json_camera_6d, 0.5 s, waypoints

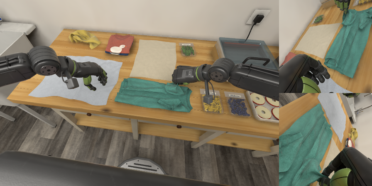R 187 -49 641, 9 16 98, -98 -18 12, 0, tips 13 41 125, 16 53 126, 6 45 63, -10 43 56, -22 42 51. L -177 -33 564, 1 55 83, -73 57 -37, 29, tips 15 -25 124, 21 -69 125, 4 -68 125, -12 -69 122, -27 -71 109. Base. Head 8 56. Camera 1426, 0 -55 -83
{"right": {"position": [0.187, -0.049, 0.641], "rotation": [-0.195, 0.971, -0.140, -0.976, -0.178, 0.122], "gripper": 0.000, "thumb": [0.013, 0.041, 0.125], "index": [0.016, 0.053, 0.126], "middle": [0.006, 0.045, 0.063], "ring": [-0.010, 0.043, 0.056], "little": [-0.022, 0.042, 0.051]}, "left": {"position": [-0.177, -0.033, 0.564], "rotation": [0.682, 0.605, -0.410, -0.731, 0.575, -0.368], "gripper": 0.029, "thumb": [0.015, -0.025, 0.124], "index": [0.021, -0.069, 0.125], "middle": [0.004, -0.068, 0.125], "ring": [-0.012, -0.069, 0.122], "little": [-0.027, -0.071, 0.109]}, "base": [0.000, 0.000, 0.000], "head": [0.141, 0.977]}

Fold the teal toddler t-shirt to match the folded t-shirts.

{"right": {"position": [0.179, -0.027, 0.631], "rotation": [-0.203, 0.948, -0.245, -0.977, -0.178, 0.121], "gripper": 0.000, "thumb": [0.021, 0.085, 0.097], "index": [0.026, 0.009, 0.096], "middle": [0.006, 0.045, 0.063], "ring": [-0.011, 0.043, 0.055], "little": [-0.021, 0.042, 0.051]}, "left": {"position": [-0.177, -0.033, 0.564], "rotation": [0.682, 0.605, -0.410, -0.731, 0.574, -0.368], "gripper": 0.029, "thumb": [0.015, -0.025, 0.124], "index": [0.021, -0.069, 0.125], "middle": [0.004, -0.068, 0.125], "ring": [-0.012, -0.068, 0.122], "little": [-0.027, -0.071, 0.109]}, "base": [0.000, 0.000, 0.000], "head": [0.139, 0.976]}
